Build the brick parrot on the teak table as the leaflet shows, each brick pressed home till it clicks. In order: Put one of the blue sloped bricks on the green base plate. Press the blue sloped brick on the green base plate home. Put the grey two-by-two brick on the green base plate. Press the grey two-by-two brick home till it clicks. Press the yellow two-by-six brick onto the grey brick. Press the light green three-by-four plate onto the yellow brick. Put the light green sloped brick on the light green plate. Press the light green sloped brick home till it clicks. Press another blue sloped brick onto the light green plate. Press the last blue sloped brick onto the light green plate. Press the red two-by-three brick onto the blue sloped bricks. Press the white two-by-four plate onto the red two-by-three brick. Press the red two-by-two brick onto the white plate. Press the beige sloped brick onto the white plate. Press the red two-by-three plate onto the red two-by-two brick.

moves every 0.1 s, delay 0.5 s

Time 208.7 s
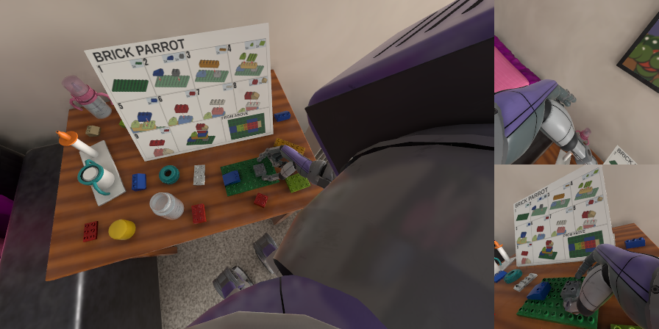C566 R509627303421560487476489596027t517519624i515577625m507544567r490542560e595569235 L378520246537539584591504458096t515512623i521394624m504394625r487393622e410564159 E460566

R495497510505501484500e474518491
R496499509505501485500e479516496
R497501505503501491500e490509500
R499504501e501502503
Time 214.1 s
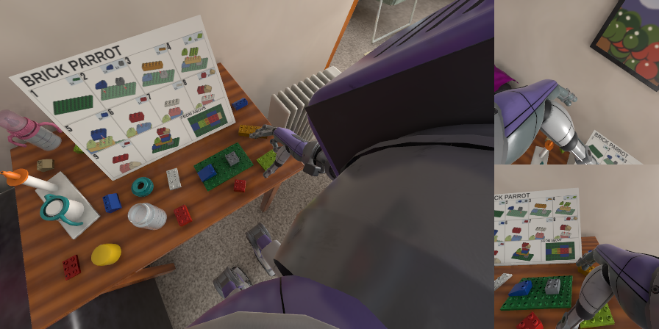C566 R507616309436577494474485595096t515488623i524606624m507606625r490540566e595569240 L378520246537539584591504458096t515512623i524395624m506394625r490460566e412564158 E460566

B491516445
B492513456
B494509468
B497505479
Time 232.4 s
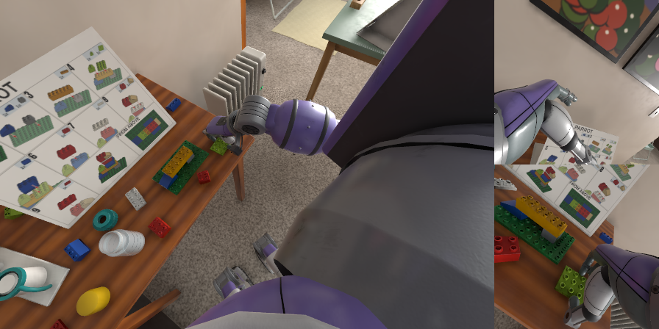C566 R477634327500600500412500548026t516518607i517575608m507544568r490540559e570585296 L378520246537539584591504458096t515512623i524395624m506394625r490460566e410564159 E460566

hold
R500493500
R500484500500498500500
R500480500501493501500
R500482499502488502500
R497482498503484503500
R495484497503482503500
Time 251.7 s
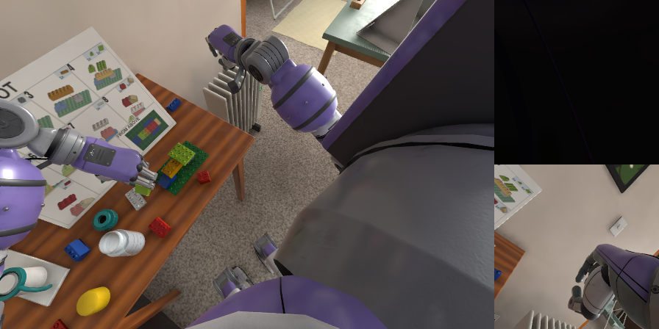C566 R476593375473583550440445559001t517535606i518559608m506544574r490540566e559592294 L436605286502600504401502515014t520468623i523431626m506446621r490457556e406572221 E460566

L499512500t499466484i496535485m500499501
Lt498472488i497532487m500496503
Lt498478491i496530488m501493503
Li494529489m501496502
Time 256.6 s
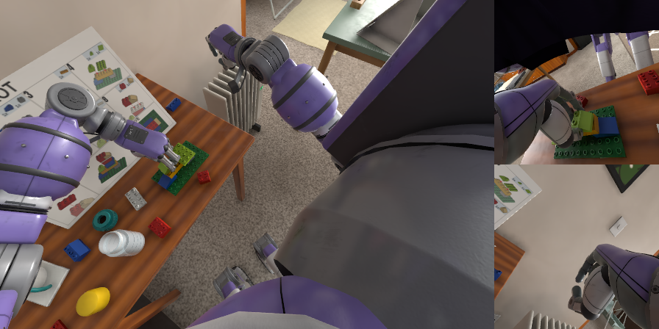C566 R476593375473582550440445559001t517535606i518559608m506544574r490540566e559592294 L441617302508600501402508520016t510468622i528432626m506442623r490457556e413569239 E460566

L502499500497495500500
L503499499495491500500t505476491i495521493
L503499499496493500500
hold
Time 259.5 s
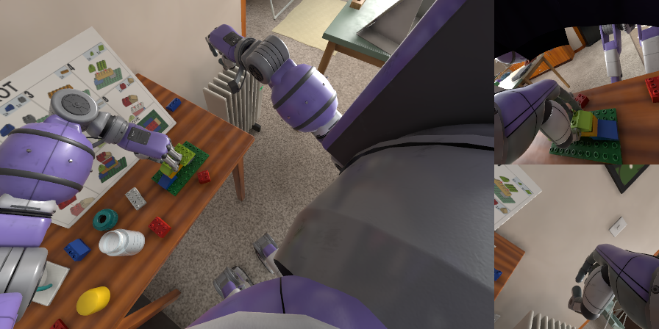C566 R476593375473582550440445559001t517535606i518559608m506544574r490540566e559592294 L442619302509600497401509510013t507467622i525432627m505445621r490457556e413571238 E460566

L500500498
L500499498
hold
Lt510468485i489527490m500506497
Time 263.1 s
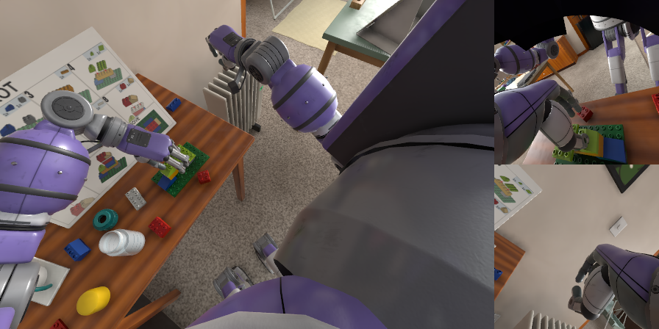C566 R476593375473582550440445559001t517535606i518559608m506544574r490540566e559592294 L447614298513599499401513509041t516480624i524424626m506425625r490460566e412572233 E460566

L500490500500500500500
hold
hold
hold
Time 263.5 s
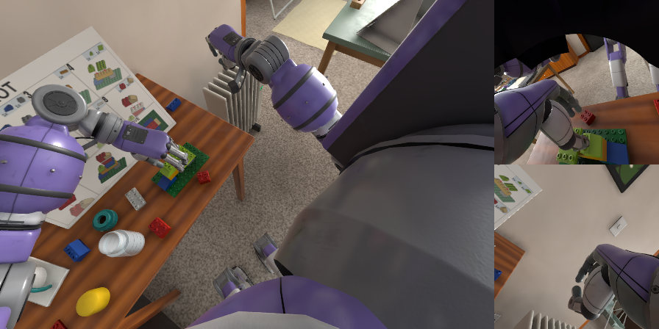C566 R476593375473582550440445559001t517535606i518559608m506544574r490540566e559592294 L448609298515599499402515509044t514483625i524424626m506425625r490460566e411571233 E460566

L500491500t500505500i499495500m500494500
L500481500500499500500t500511500i499489500m500489500
L497479498499494500500t500512500i500488500m500487500
L495484495498488501500m500492500
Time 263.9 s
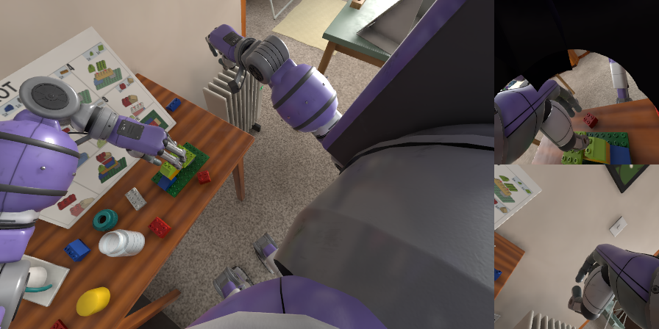C566 R476593375473582550440445559001t517535606i518559608m506544574r490540566e559592294 L448606298515599499402515509043t515482624i524424626m506425625r490460566e410570233 E460566

L491490492498484501500
L487495489498483501500e487499475
L485499487498483501500
L485500487498483501500
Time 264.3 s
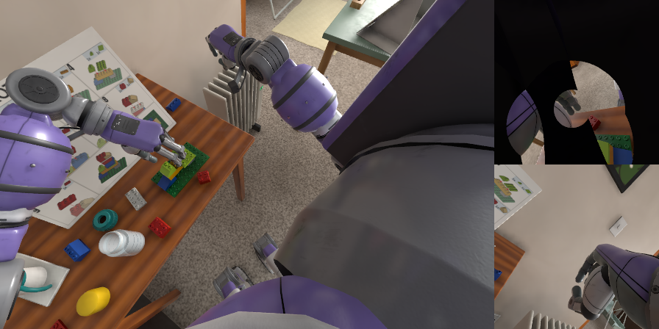C566 R476593375473582550440445559001t517535606i518559608m506544574r490540566e559592294 L448601298515599499401515508057t515489624i523417626m506417626r490460566e410569233 E460566

L485501487497483501500
L485501488498483501500
L485502487498483501500
L485502487498483501500
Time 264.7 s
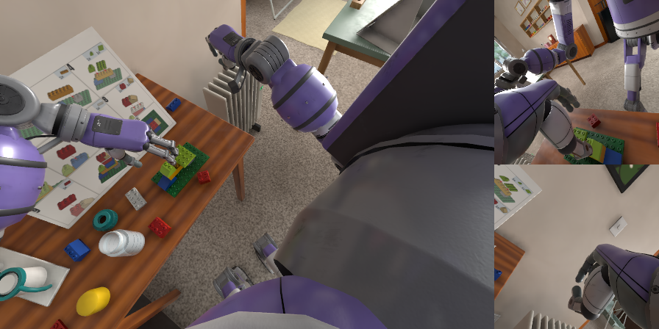C566 R476593375473582550440445559001t517535606i518559608m506544574r490540566e559592294 L443597294513599499402513484068t515495624i524411626m506412626r490460566e405569226 E460566

L485503487498483501500
L485503488498483501500
L485503488498483501500
L485503487499482501500
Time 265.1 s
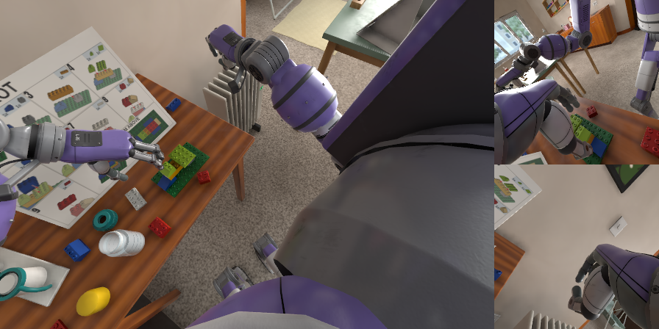C566 R476593375473582550440445559001t517535606i518559608m506544574r490540566e559592294 L437597288511599499409510460068t515495624i524411626m506412626r490460566e401569213 E460566

L486503487499483501500
L485502487498483501500
L485503487498483501500
L485503488499483501500
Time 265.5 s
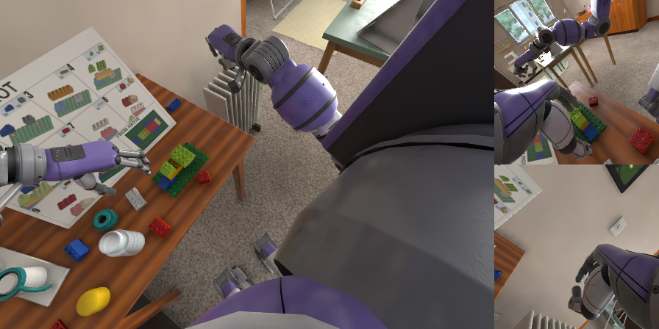C566 R476593375473582550440445559001t517535606i518559608m506544574r490540566e559592294 L430598283510599499422507437068t515495624i524411626m506412626r490460566e399568201 E460566

L486503488499483501500
L485503488499482501500
L485504487499482501500
L486503487499483501500
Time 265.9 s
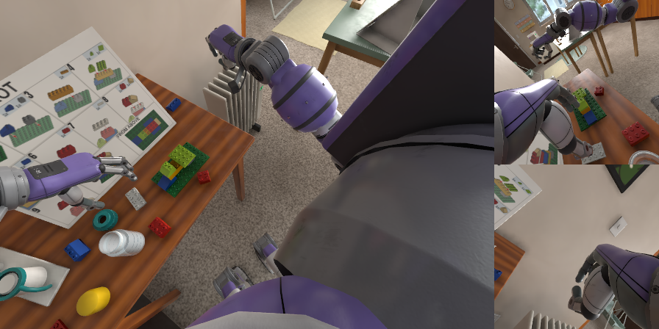C566 R476593375473582550440445559001t517535606i518559608m506544574r490540566e559592294 L423599277509600499444504417068t515495624i524411626m506412626r490460566e399565187 E460566

L486503488499483501500
L485504488499483502500
L485504488499483502500
L486503488499483501500
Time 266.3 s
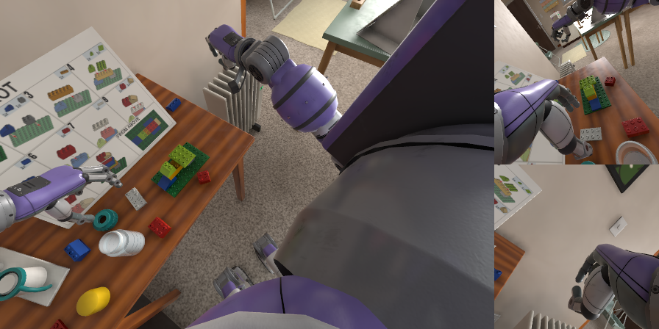C566 R476593375473582550440445559001t517535606i518559608m506544574r490540566e559592294 L417600272508600500464503407068t515495624i524411626m506412626r490460566e399563179 E460566

L485503487499483501500
L485504487499483501500
L486504488499483501500
L486505488499483501500
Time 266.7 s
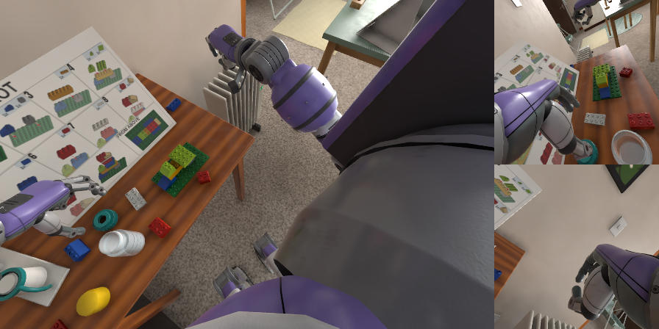C566 R476593375473582550440445559001t517535606i518559608m506544574r490540566e559592294 L411602267506600500489501401068t515495624i524411626m506412626r490460566e400558170 E460566

L485505487499482501500
L486505488499483501500
L486505488499483502500e501493493
L486505488500483502500
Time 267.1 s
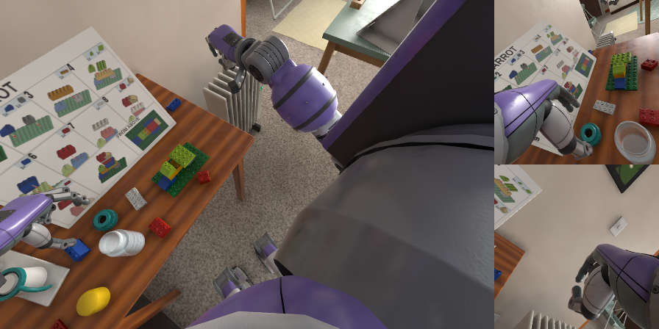C566 R476593375473582550440445559001t517535606i518559608m506544574r490540566e559592294 L405603261505600500515499401068t515495624i524411626m506412626r490460566e401553163 E460566

L486506487500482501500
L486507488499482501500
L486509489499483501500
L488511490500483501500
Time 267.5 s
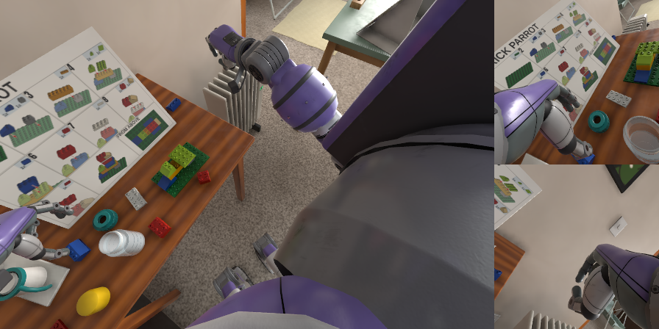C566 R476593375473582550440445559001t517535606i518559608m506544574r490540566e559592294 L398606256504600500540498408068t515495624i524411626m506412626r490460566e402550159 E460566

L490514491500482501500
L493515494500484502500
L497518496499488501500
L499516499499494501500
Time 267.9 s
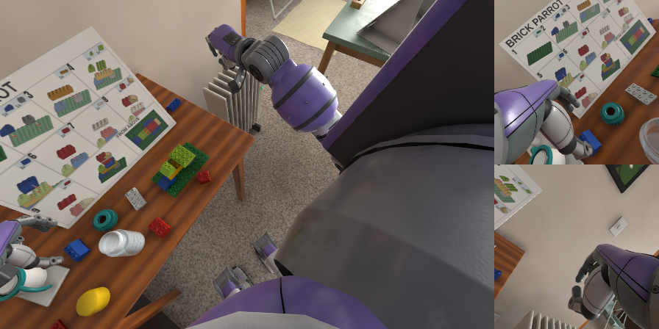C566 R476593375473582550440445559001t517535606i518559608m506544574r490540566e559592294 L392608251502600500562499422068t515495624i524411626m506412626r490460566e403549157 E460566

L500510500
hold
L500501500500500500500
hold
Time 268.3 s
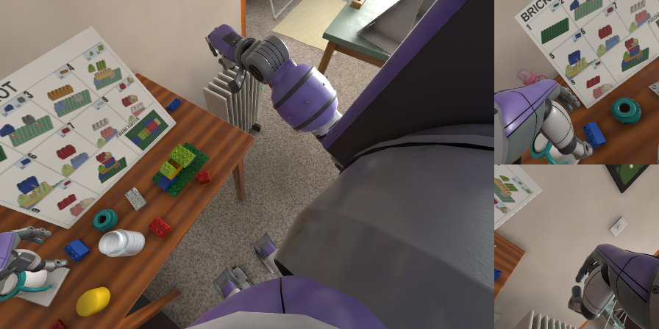C566 R476593375473582550440445559001t517535606i518559608m506544574r490540566e559592294 L388614247500600501580500439068t515495624i524411626m506412626r490460566e406555156 E460566

L500502500t500496500i500502500m500503500
L501510500t500494500i500504500m500505500
L501519499500499500500m500505500
L501521498t500495500i500504500m500505500
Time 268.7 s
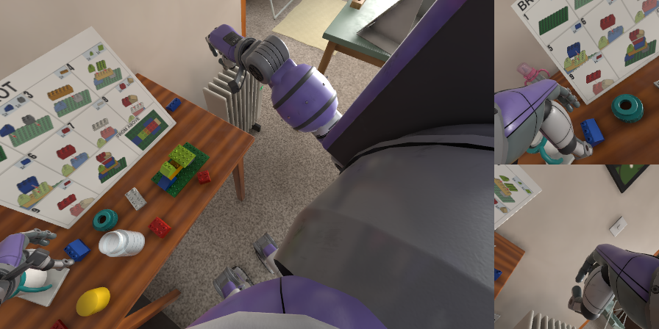C566 R476593375473582550440445559001t517535606i518559608m506544574r490540566e559592294 L388618247500600500581500442068t515495624i524411626m506412626r490460566e408560157 E460566

L501519499t500496500i500504500m500505500
L500515499t500496500i500504500m500505500
L500511500t500496500i500505500m500505500
L500505500t500496500i500505500m500505500
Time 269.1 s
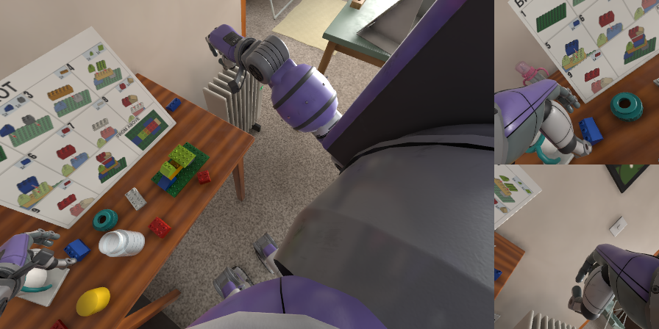C566 R476593375473582550440445559001t517535606i518559608m506544574r490540566e559592294 L388621247500600500582500442061t515491624i524414626m506415626r490460566e409561158 E460566

Lt500496500i500505500m500506500
Lt500496500i500506500m500506500
L500500500t500501500i500506500m500500499
Lt499500500i500501500m500502499
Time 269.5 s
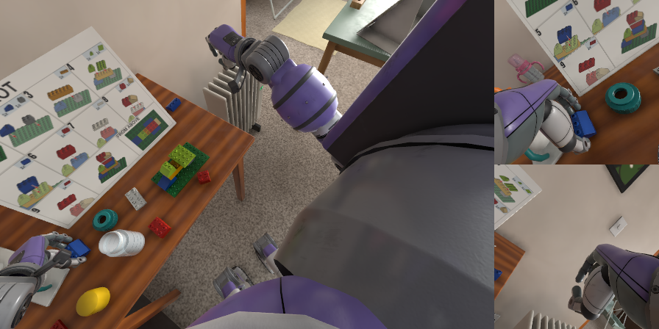C566 R476593375473582550440445559001t517535606i518559608m506544574r490540566e559592294 L389628247500600500582500443051t515486624i524419626m506421626r490460566e412565158 E460566

L500501500t501482497i499507498m500509497r500500499
Lt503464490i498515496m500517494r500500497
L500501500t505453483i498522494m499522492
Lt504455483r500500497
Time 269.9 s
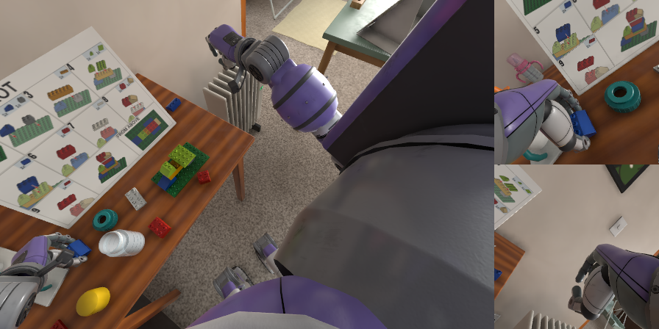C566 R476593375473582550440445559001t517535606i518559608m506544574r490540566e559592294 L389629247500600500582500443045t515485625i524425626m506425626r490460566e412566158 E460566

Li498523494m499523492r500500497
hold
Lr500500497
L500499500
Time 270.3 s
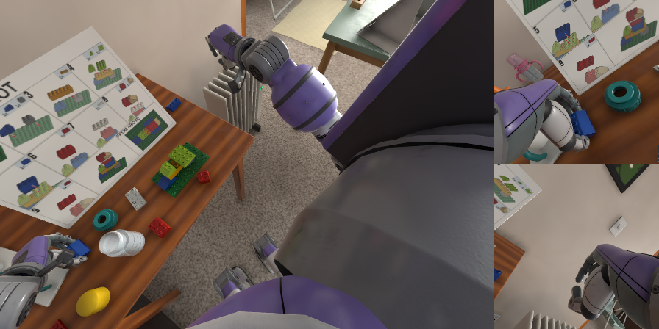C566 R476593375473582550440445559001t517535606i518559608m506544574r490540566e559592294 L389629247500600500582500443041t515483624i524426625m506426625r490460564e413566158 E460566

L500490500r500499497
L500479502500502500500
L502473510501508500500
L506472520501515500500t505456483m499524491r500499498
L511478528500519501500
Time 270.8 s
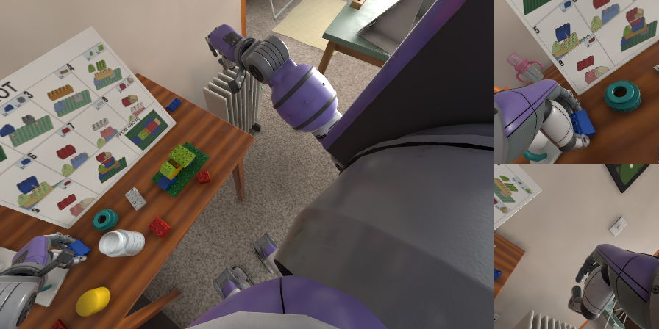C566 R476593375473582550440445559001t517535606i518559608m506544574r490540566e559592294 L389629247500600500582500443041t515482624i525426625m506426625r490460560e413566158 E460566

L515484534500519501500
L519489537501519501500
L521491537501519501500
L522493534501519501500
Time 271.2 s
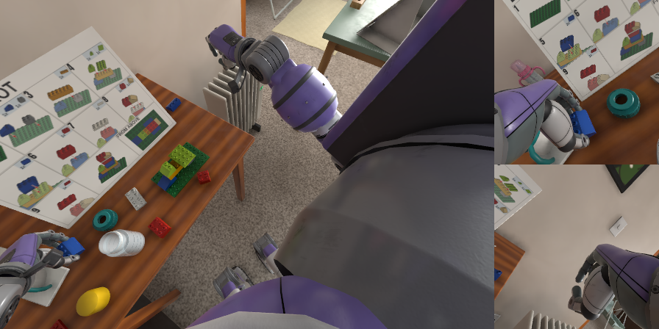C566 R476593375473582550440445559001t517535606i518559608m506544574r490540566e559592294 L389622249500600501579501439041t515482624i525426625m506426625r490459558e410562158 E460566

L524493535501520501500e495510528
L525494533501519501500e495508529
L527494532501519501500
L530494531501519500500
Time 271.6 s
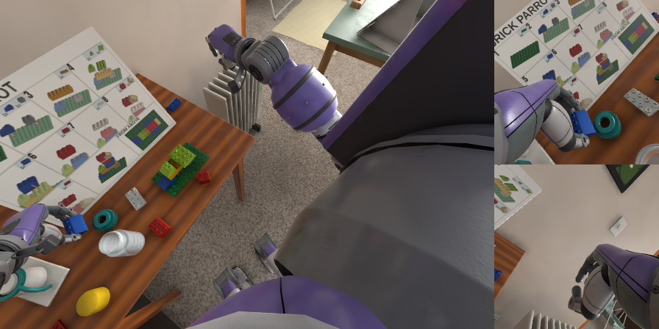C566 R476593375473583550440445559001t517535606i518559608m506544574r490540566e559592294 L395614262498600501559502419041t515482624i525426625m506426625r490458556e406565166 E460566

L530494530500519500500
L531495529499519500500
L532495527499519499500
L533496525499519499500
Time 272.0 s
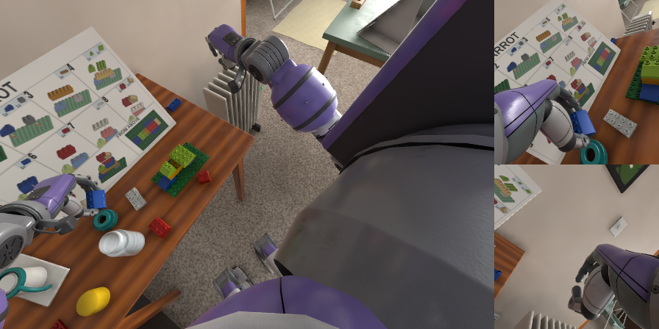C566 R476593375473582550440445559001t517535606i518559608m506544574r490540566e559592294 L405611277497600502534503406041t515482624i525426625m506426625r490458556e405570178 E460566

L534496524499519499500
L536496523499519499500
L537497521499519499500
L538499519499519499500
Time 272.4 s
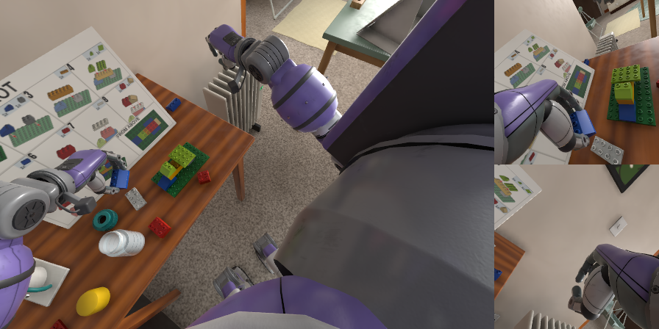C566 R476593375473582550440445559001t517535606i518559608m506544574r490540566e559592294 L418609290497600503506503400041t515482624i525426625m506426625r490458556e404574192 E460566

L537500517500519500500
L534504513500519500500
L528510509499517499500
L517515504499512499500
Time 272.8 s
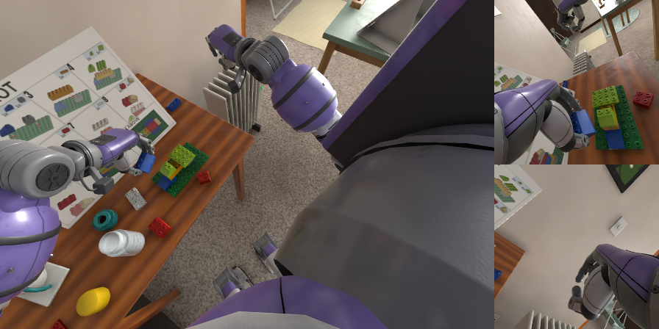C566 R476593375473582550440445559001t517535606i518559608m506544574r490540566e559592294 L435607302499600501474501403041t515482624i525426625m506426625r490458556e406576211 E460566

L505516501
R500500500 L500511500500501499500
Lt506456483r500499500
L500500500
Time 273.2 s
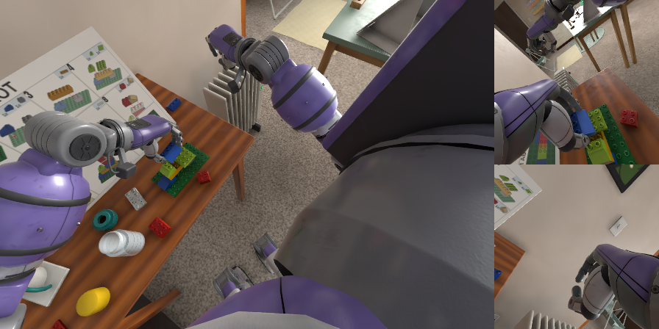C566 R476593375473582550440445559001t517535606i518559608m506544574r490540566e559592294 L450608308499600501448500415041t515482624i525426625m506426625r490458556e410576222 E460566

hold
hold
L499502499
L499504499500498500500
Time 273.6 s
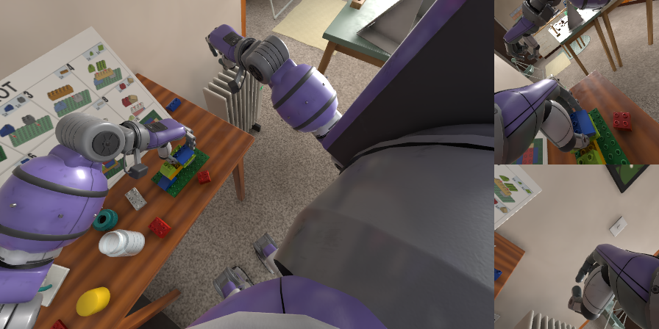C566 R476593375473582550440445559001t517535606i518559608m506544574r490540566e559592294 L453614309500600500442500419041t515482624i525426625m506426625r490458556e411577223 E460566

L499506500
L500506500
L500507500
L500510500
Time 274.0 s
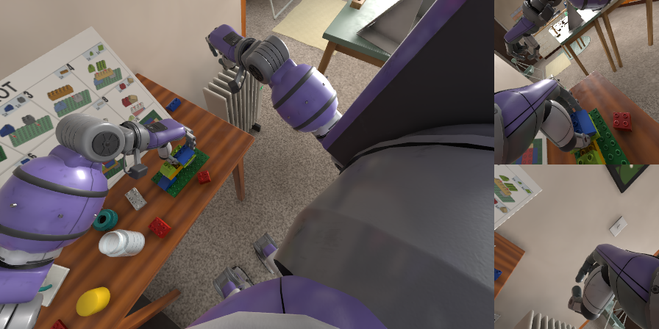C566 R476593375473582550440445559001t517535606i518559608m506544574r490540566e559592294 L453614309500600500442500419041t517483624i525426625m506427625r490457556e411577222 E460566

L500514500
L500517499t502455483m499522492
L500517499
hold
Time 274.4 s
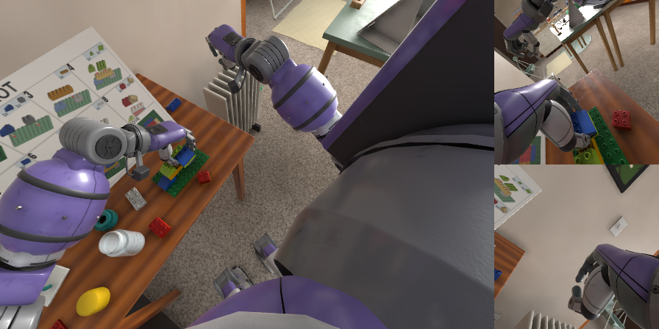C566 R476593375473582550440445559001t517535606i518559608m506544574r490540566e559592294 L452615309500600500443500418041t518483624i525426625m506427625r490457556e412578222 E460566

hold
L499511499
L499505498
L499500499
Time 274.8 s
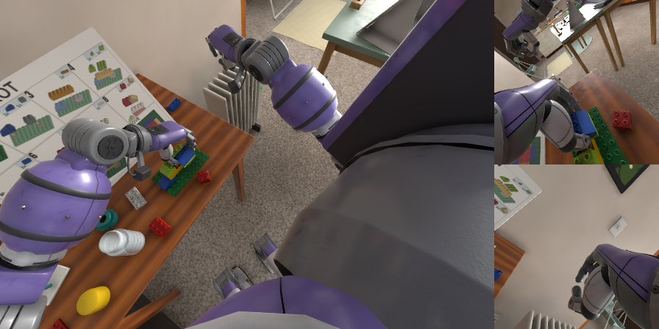C566 R476593375473582550440445559001t517535606i518559608m506544574r490540566e559592294 L452616310501600501443501418041t517484624i524428625m506429624r490457556e412578222 E460566

L499499499
hold
hold
hold
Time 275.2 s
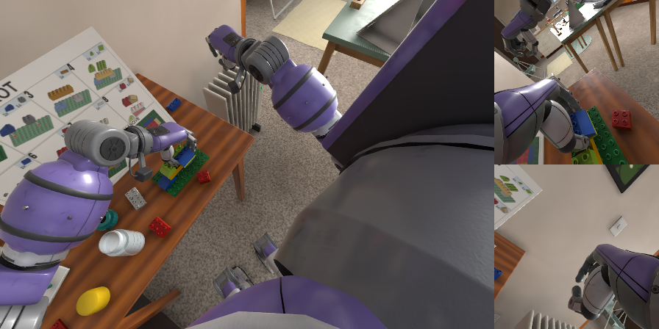C566 R476593375473582550440445559001t517535606i518559608m506544574r490540566e559592294 L452617310501600501443501418041t516484624i525428625m506428624r490457556e412579222 E460566

Lt503464490i498516496m499516494
L500499500t501487498i499506499m500506498
Lt500501500i500499500m500499500
L501498501t500501500i500499500m500499500
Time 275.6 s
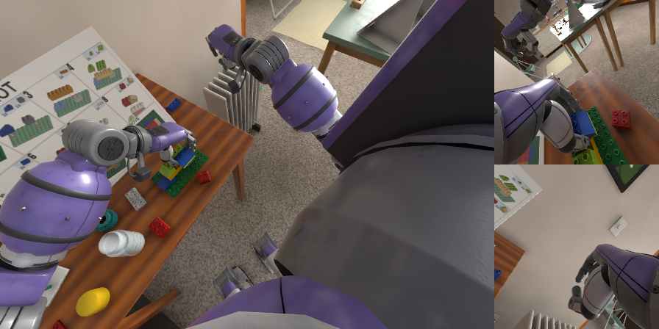C566 R476593375473582550440445559001t517535606i518559608m506544574r490540566e559592294 L452617309501600500443501418041t515484624i525428625m506428625r490457556e412578221 E460566

L501494501t500501500i500498500m500498500
L500490501t500501500i500498500m500498500
L500487500t500504499i500494500m500494500r500501502
L500486500t500501500i500496500m500495500r500501505
L500490500t500499500m500497500r500501505
Lt500497500i499500500r500501506
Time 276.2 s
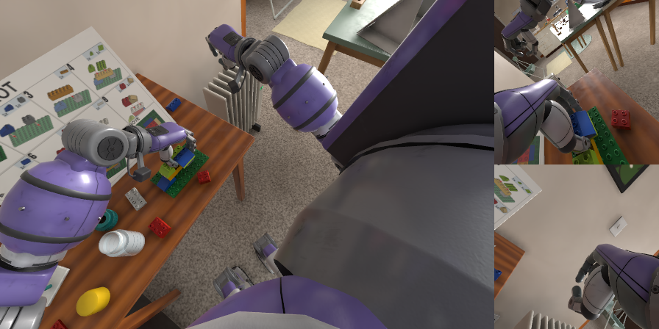C566 R476593375473582550440445559001t517535606i518559608m506544574r490540566e559592294 L452616309500600500443500418045t515487624i524426625m506427625r490457556e412578222 E460566

Lt500497500i499500500r500501505
Lr500501504
R499501500t500497500i499504499 L500499500
R491504498501497500500t500491501i499509499 L500489500
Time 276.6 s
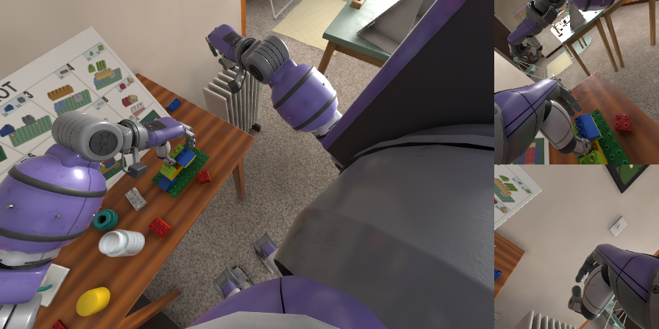C566 R476593375473582550440445559001t517535606i518559608m506544574r490540566e559592294 L452611309500600500443500418053t515489624i525422625m506421625r490458558e411577223 E460566

R481508497501495500500t499486500i498514499 L499478499501499500500r500500501
R470513496498493499500t499487500i498513500 L496466498505494501500
R461516494494493498500t499491500i499508500 L490459495508488501500
R455517494490493495500 L478460491510485501500
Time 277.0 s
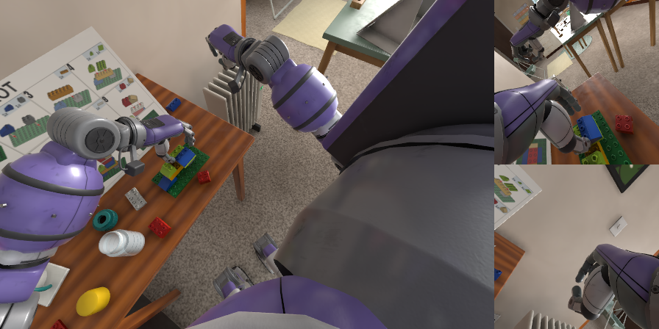C566 R476593375473582550440445559001t517535606i518559608m506544574r490540566e559592294 L452610309500600500443500418050t516486624i524421625m506421625r490459565e411576223 E460566

R451518493487493493500t500498500 L466465487511485500500
R451517494486493490500 L458471484511485500500
R450518493486493489500 L455475483511485501500e485490458
R455520494487493488500 L455480483511485501500e488489457
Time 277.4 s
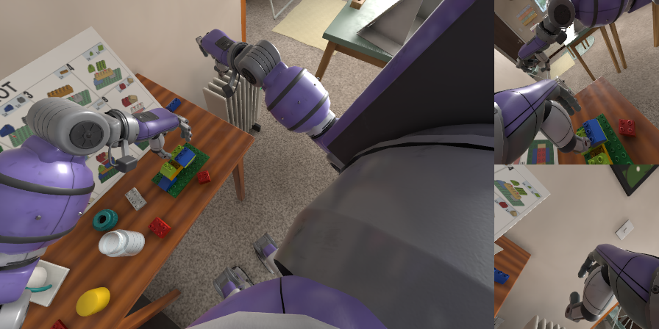C566 R469597374470583547436446555020t517522607i517572607m506544574r490540566e556592295 L452601309500600503446502416050t516486624i524421625m506421625r490459566e409574223 E460566

R459524495487493488500 L453481483511485501500
R470527497487493487500 L453481483511484502500
R482528499489494488500 L454481483510484503500
R493524500492496492500 L455482483509485503500
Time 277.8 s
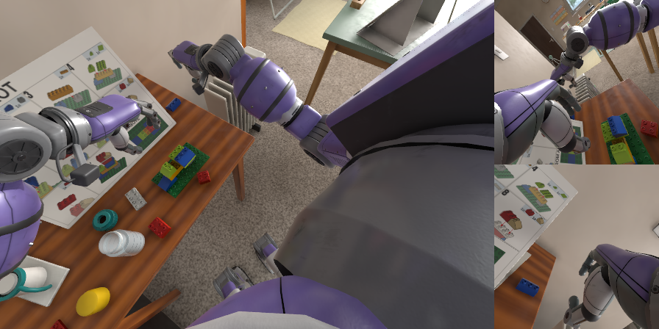C566 R448605370476592529426463556026t516518607i516575607m506544574r490540566e539589305 L439586304497598519466516407050t516486624i524421625m506421625r490459566e403572211 E460566

R499519500495497496500 L455482484509485503500
R501510501 L454481484508485504500
R500503501 L453481484507485505500
L453481484505484505500
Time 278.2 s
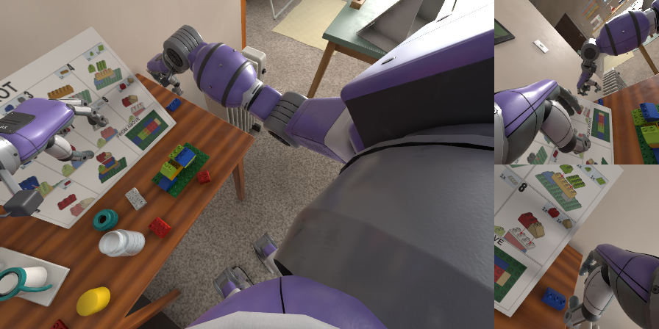C566 R432615368492599509416489553026t516518607i516575607m506544574r490540566e519581312 L418577297489594533487532406050t516486624i524421625m506421625r490459566e399567193 E460566

L455480484504484504500
L457480485503484503500
L458481487503485501500
L463483488503485499500
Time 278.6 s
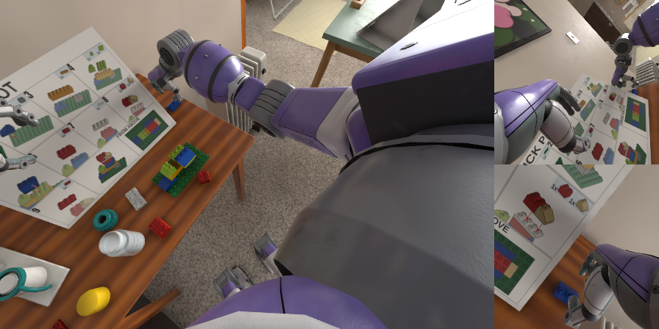C566 R431623367500600500413500549026t516518607i516575607m506544574r490540566e512577314 L399568291476588541506544410050t516486624i524421625m506421625r490459566e398562180 E460566

L469485490504485498500
L476488492505486497500
L483491494505487497500
L491495497503492498500
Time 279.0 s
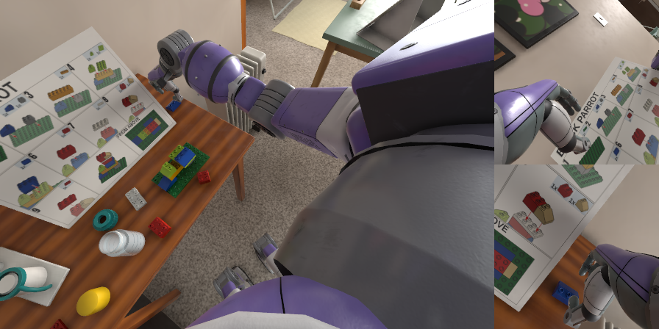C566 R430623367500600500413500549026t516518607i516575607m506544574r490540566e512577314 L376559283461583539526551418050t516486624i524421625m506421625r490459566e398557174 E460566

hold
hold
hold
R501509500500501499500 L500500500
